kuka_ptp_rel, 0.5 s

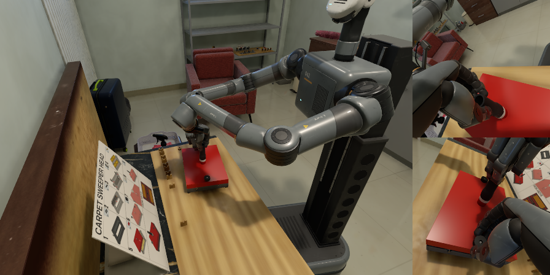R joints 37 47 -36 88 92 -75 -43, 558 -164 78, -20 4 -98, 22 97 0, 17, tips 17 27 123, 25 60 124, 6 61 124, -14 43 56. L joints 69 26 -57 74 104 -82 -69, 555 -50 153, 1 0 -100, 55 83 1, 16, tips 17 -31 123, 25 -64 125, 6 -63 124, -13 -42 57. Torso joints 633. Base. Camera 633 766 748, -10 -82 -56, -99 13 -3

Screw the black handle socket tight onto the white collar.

R: PTP_REL {A1 0.13, A2 -0.10, A3 -0.14, A4 0.10, A5 -0.18, A6 0.02, A7 0.28}
R: GRIP(2.1)
L: PTP_REL {A1 6.44, A2 -11.60, A3 -0.06, A4 -19.34, A5 -0.03, A6 -16.90, A7 -27.69}
L: GRIP(18.5)
L: SET_thumb({thumb_x -0.2, thumb_y 15.5, thumb_z 4.0})
L: SET_index({index_x 0.5, index_y -8.2, index_z 2.0})
L: SET_middle({middle_x 0.0, middle_y -8.2, middle_z 2.2})
